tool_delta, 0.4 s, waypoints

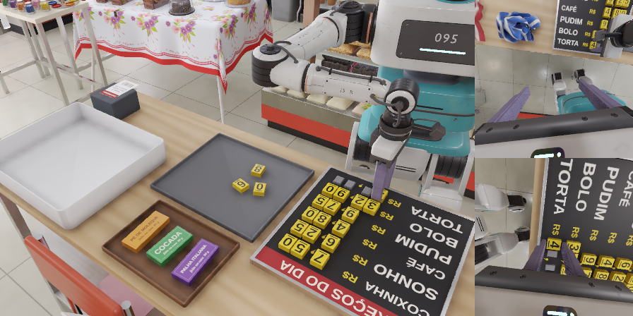R 323 682 734, 0 100 0, -59 1 -80, 41. L 576 414 748, 0 100 0, -93 0 36, 128. Base. Camera 1573, -3 61 79, 100 5 0

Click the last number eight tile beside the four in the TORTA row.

R476505481500500499503 L500500500 B500500500
